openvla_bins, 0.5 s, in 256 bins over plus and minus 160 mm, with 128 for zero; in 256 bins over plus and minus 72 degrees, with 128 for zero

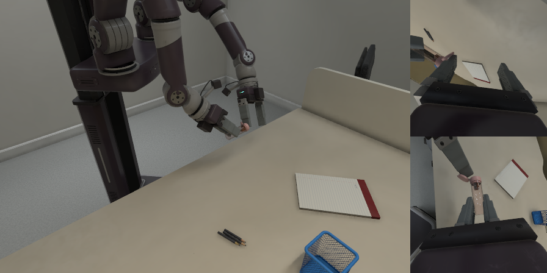R 84 -16 815, 73 46 50, 54 5 -84, 23. L 172 -47 910, 16 99 -2, 65 -9 76, 94. Camera 604, -3 -83 -56

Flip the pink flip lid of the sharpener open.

139 131 125 128 128 128 1 133 125 131 128 128 128 255
